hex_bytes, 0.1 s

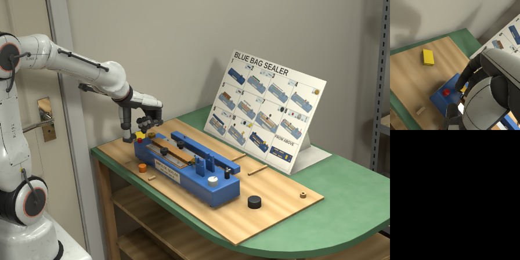R -221 863 1721, 1 100 2, 53 -2 85, 18, tips 24 39 154, 24 95 157, 9 62 106, -14 57 94, -30 55 85. Base. Camera 960, -2 44 90, 100 5 0

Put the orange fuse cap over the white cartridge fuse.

7F37E18028077F38E2DDC800800800800800800800800800800800800800800800800800800
